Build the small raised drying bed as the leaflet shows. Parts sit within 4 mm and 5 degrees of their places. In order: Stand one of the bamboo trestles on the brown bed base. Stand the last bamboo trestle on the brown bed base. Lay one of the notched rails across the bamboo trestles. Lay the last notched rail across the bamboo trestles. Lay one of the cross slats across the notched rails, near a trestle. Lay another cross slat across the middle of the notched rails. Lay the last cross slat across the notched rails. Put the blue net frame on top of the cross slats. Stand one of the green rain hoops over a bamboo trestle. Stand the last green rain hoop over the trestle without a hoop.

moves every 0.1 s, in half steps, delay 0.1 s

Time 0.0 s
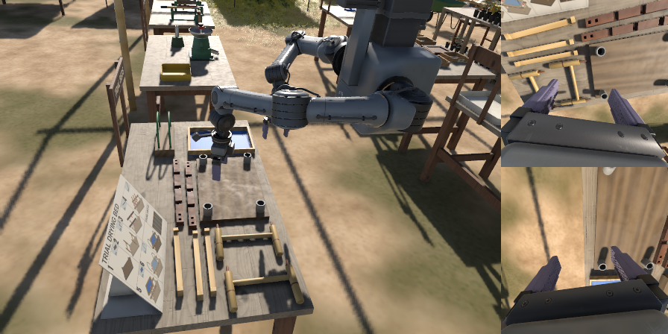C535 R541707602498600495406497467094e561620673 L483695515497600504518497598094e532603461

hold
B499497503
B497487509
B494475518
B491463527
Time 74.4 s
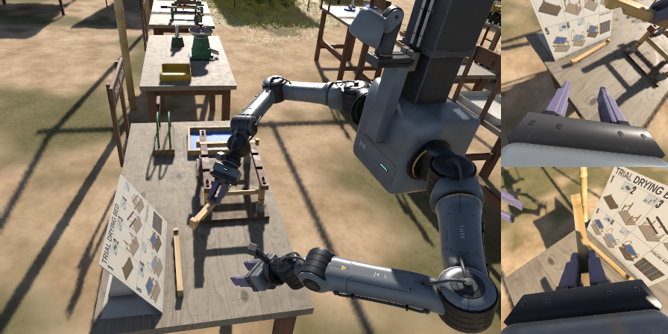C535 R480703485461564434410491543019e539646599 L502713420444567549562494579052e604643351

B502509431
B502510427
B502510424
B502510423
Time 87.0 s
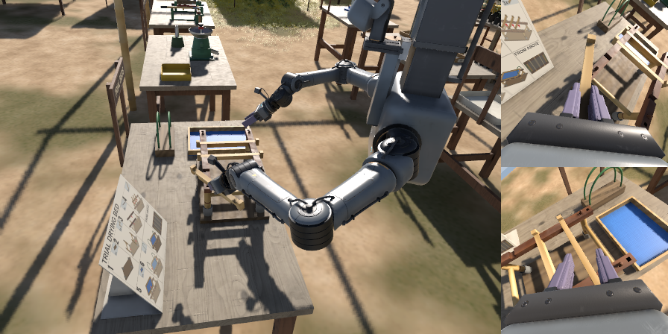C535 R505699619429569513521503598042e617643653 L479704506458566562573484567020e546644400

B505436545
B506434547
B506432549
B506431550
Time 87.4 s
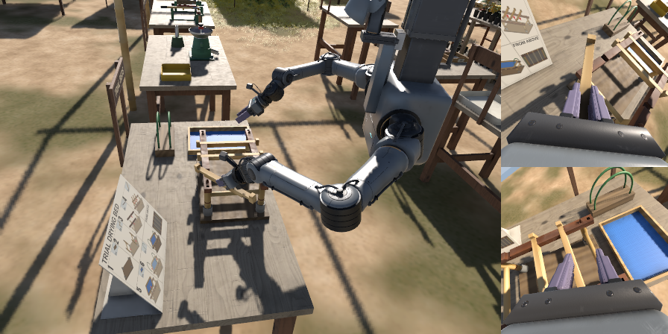C535 R494699629428569502505503600042e597643682 L486704513449566555561484577020e572644421

B506430551
B507429551
B507429550
B506431549
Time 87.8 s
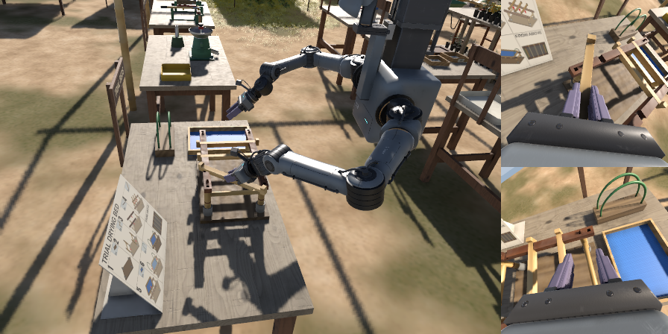C535 R483699635428569492491503600042e581643700 L492704520442566547550484585020e587644437

B506433549
B506435547
B505438545
B504441542
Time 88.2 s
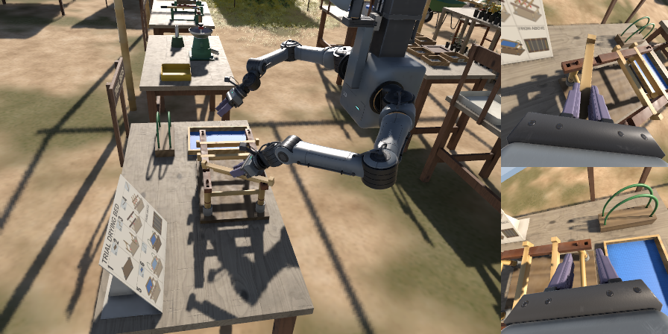C535 R471699641430569481477503597042e557643719 L496704528435566538537484592020e603644461

B504445539
B504450536
B504455532
B503461528
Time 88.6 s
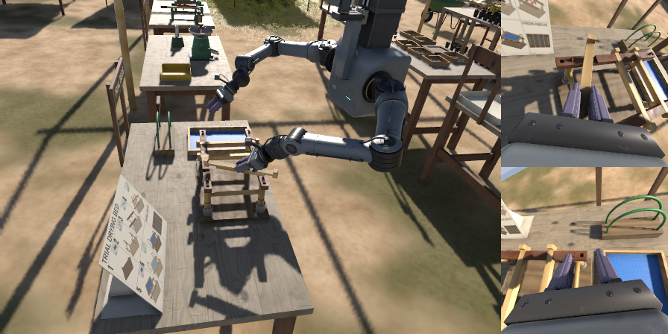C535 R459699644434569472464503593042e532643735 L499704536431566529524484596020e615644486

B502467524
B501472520
B501478516
B501485511
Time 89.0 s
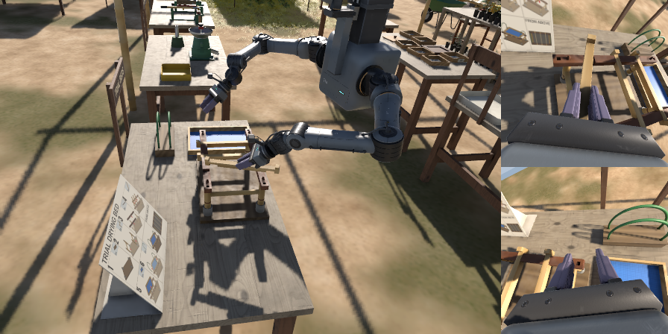C535 R453699645436569467458503591042e522643740 L500704540429566524518484597020e618644495

B501493505
hold
hold
hold
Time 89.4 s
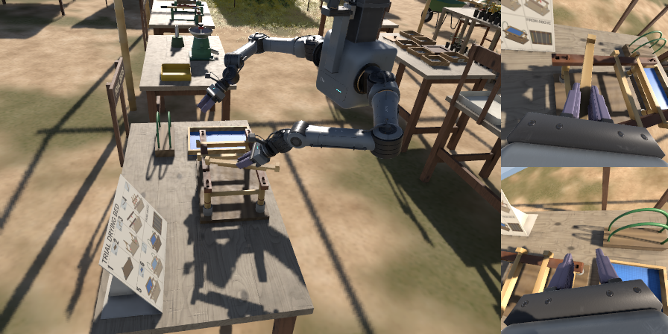C535 R451699645436569466456503590042e518643741 L501704541429566523516484597020e619644499

hold
L492504513501494502500
L487510527502486503500
L480516541501478504500
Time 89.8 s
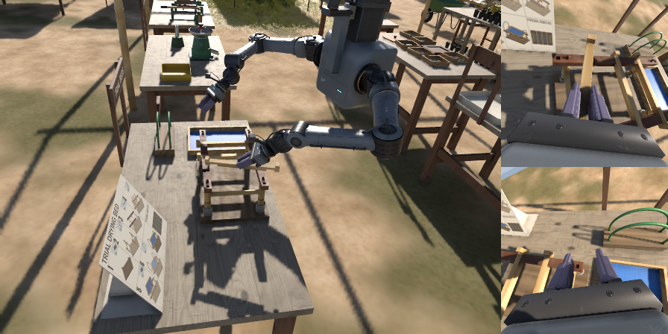C535 R451699645436569466456503590042e518643741 L500705542428566522514483598020e619645499

L474518550501472504500
L474520556503470505500
L476522552502472506500
L481532538501478504500
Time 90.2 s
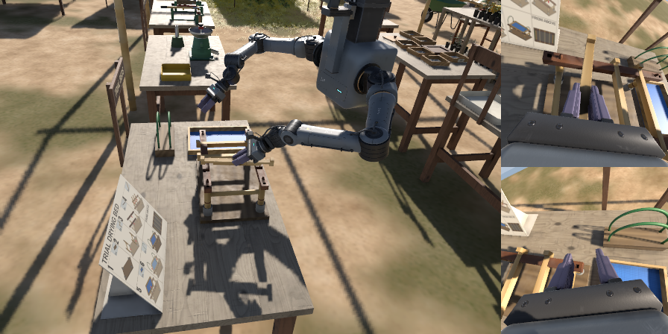C535 R451699645436569466456503590042e518643741 L495709553423563508496482598020e610651502

L487536524502486503500
L495530511501494502500
L500522503
L499514498
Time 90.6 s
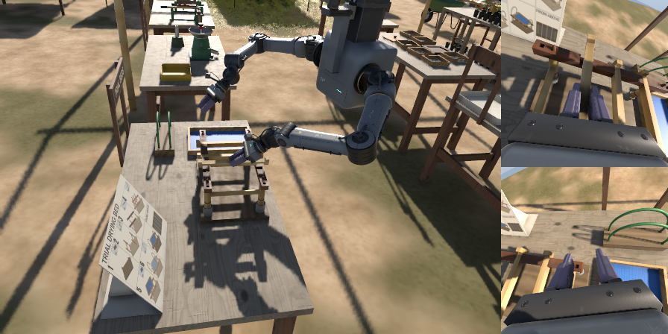C535 R451699645436569466456503590042e518643741 L492716559421561500485481597020e604657507

L500508500
hold
hold
L500500500
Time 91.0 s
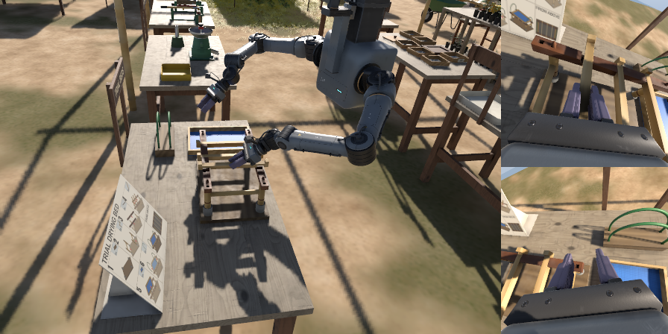C535 R451699645436569466456503590042e518643741 L492718559421561500485481597020e604658507

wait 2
L499504498
L499510498
L500514500
L500514500
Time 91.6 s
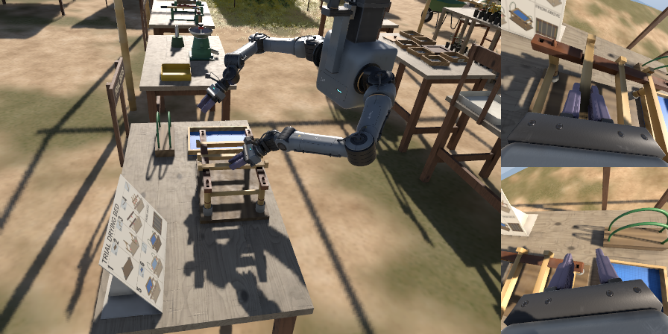C535 R451699645436569466456503590042e518643741 L492719558421561500485481597020e604658507

L500514500
L499514498
L500508497
L502504496497500500500
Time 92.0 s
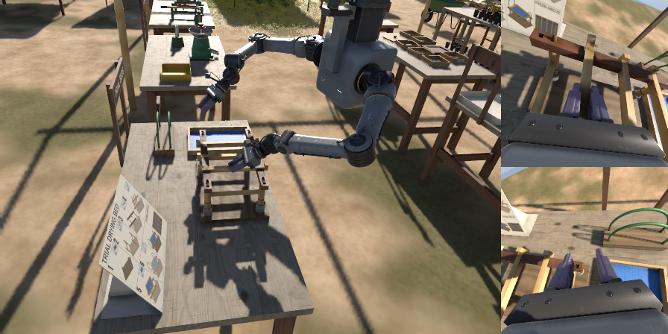C535 R451699645436569466456503590042e518643741 L492722558421561500485481597020e604660508

L500504497489500498500
L500506500479500498500
L500510503476500497500e474496511
L500512503478500496500
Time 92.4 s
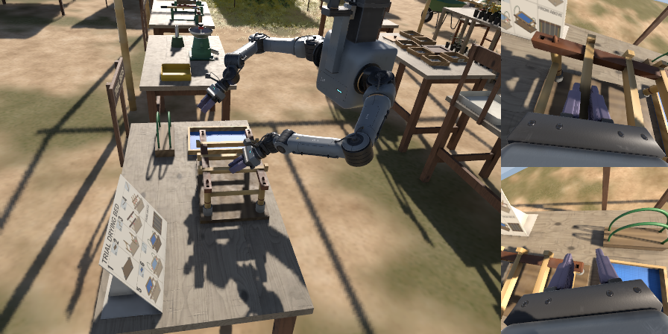C535 R451699645436569466456503590042e518643741 L492724558422562493484492598020e602660509

L498508501486500498500
L500502500
hold
hold
R497518512500506503494 L500500500500500500523
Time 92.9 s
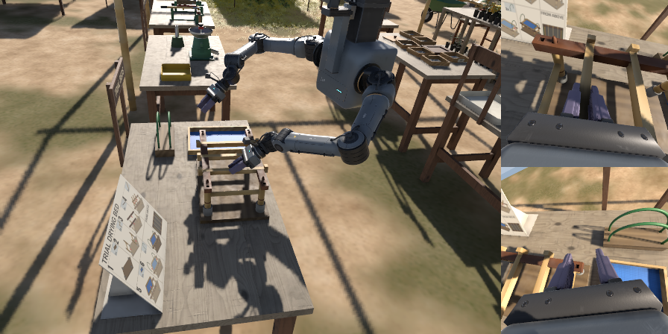C535 R451699645436569466456503590042e518643741 L492725558423562488484500599020e598660510

R494540526500512507500 L500498500
R491562539500518510500 L506480501
R488576548499524513500 L509458499
R486582552499526513500 L513444493500498500500
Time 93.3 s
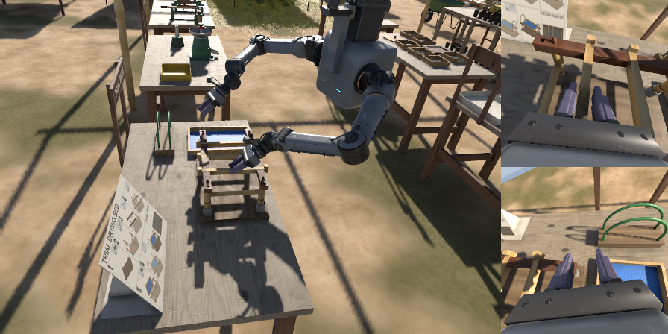C535 R450707650431566471463502593039e520646743 L492723558423562488484500599038e599659510

R487582554499526513500 L520442483500494500500
R490578559499524513500 L530458459498490501500
R498576566501522512500 L538476433498484501500
R504570571500518507500 L544492417498480501500
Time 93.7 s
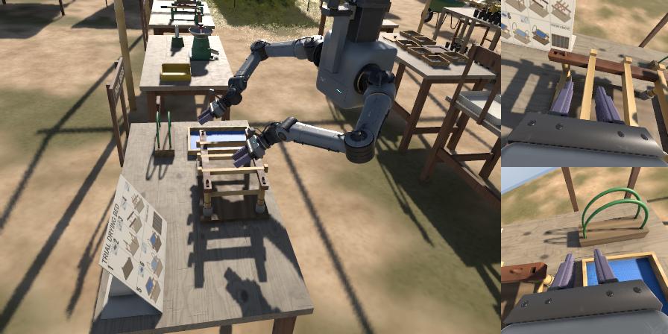C535 R447727664420558488484499599036e524655745 L498711552423562483479501598043e606654505

R509562577499514506500e516508516 L544500410497478502500
R513552584498508501500e519498523 L544500410497476502500
R520544586500504497500e527490535 L546496410500476503500
R525534590501500494500e533480543 L548492412500476503500
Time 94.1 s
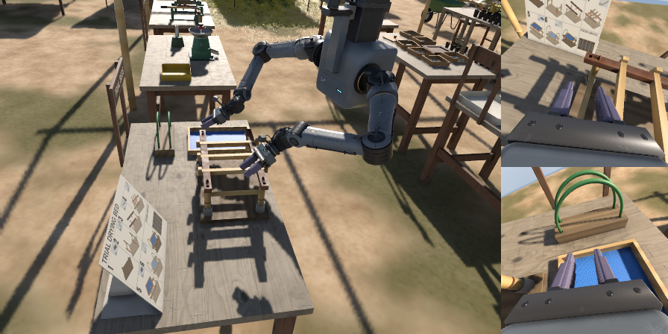C535 R449739679417556494493499600036e527655748 L507711534426560470464502593043e616652501

R532528590500496490500 L548490412498476501500
R532524590499494488500 L546486413500476500500
R532522590500492490500 L546486413500476500500
R533520587500492490500 L547486415500476500500
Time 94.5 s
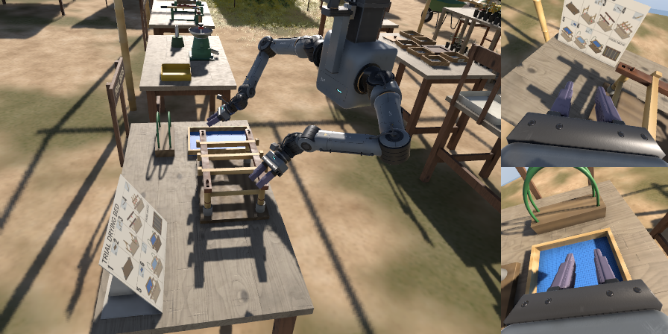C535 R455746700421561493491499600036e535650758 L517708515432559457448501585043e628648498

R531520584500494490500 L545488419501476502500
R523516567501496492500 L535490436501480502500
R517512547501498494500 L525492455500488500500
R507506524499498496500 L513494476500494500500
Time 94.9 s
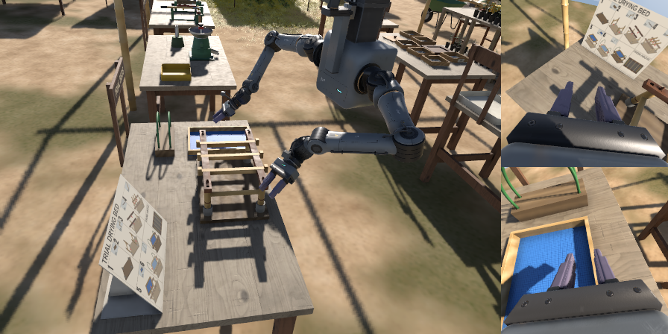C535 R462750717426567490486500599036e543645765 L527706498439559447434500575043e637645497

R503502508
R500500500500500500500
hold
R499502498
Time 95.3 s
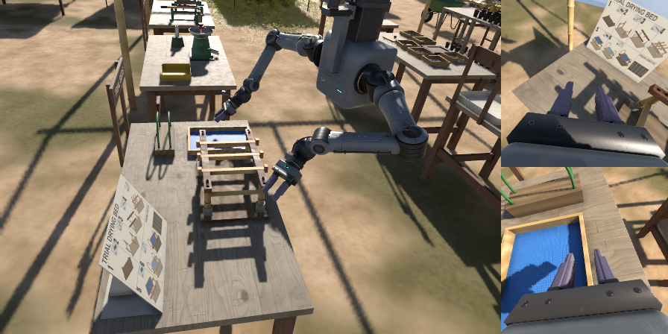C535 R463751720428568489485500599036e544644766 L528705495441559445432500573043e639644497

R492516499
R486534498
R484542494 L499500498
R485542496 Le497494500
